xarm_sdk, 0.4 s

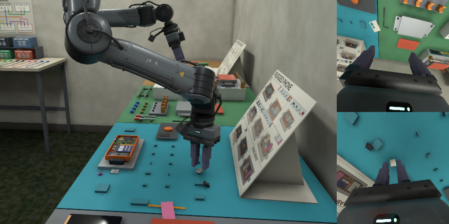R 352 -259 34, -1 0 -100, -87 49 1, 24. L 276 248 257, 34 0 -94, 0 100 0, 94. Base. Camera 313 -1079 458, -6 95 -31, 100 7 1
right.set_servo_cartesian([352.2, -258.7, 33.6, 179.7, 0.0, -119.6])
right.set_gripper_position(220)
left.set_servo_cartesian([276.2, 248.1, 256.5, 180.0, 20.1, 179.8])
left.set_gripper_position(850)
base.move(0.0, 0.0, 0.0)

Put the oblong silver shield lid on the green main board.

right.set_servo_cartesian([352.8, -258.9, 20.3, 179.8, 0.1, -119.6])
left.set_servo_cartesian([276.1, 248.2, 256.3, 180.0, 20.1, 179.8])
